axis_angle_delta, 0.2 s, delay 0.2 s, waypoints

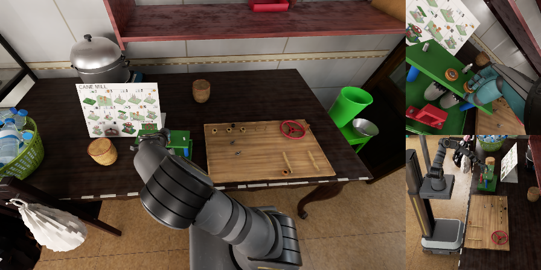R 471 285 919, 15 0 -99, 96 -24 15, 19, tips 13 24 104, 18 57 106, 4 54 105. Base. Camera 13 154 1544, 61 -4 -79, -7 -100 0

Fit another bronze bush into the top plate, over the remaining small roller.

position: 0.1 0.0 0.4; rotation: 0.59 0.66 0.47 0.9; gripper: 2.0; thumb: 0.0 0.0 0.0; index: 0.0 -0.3 -0.1; middle: 0.0 0.2 0.2
base: 0.1 0.0 0.0
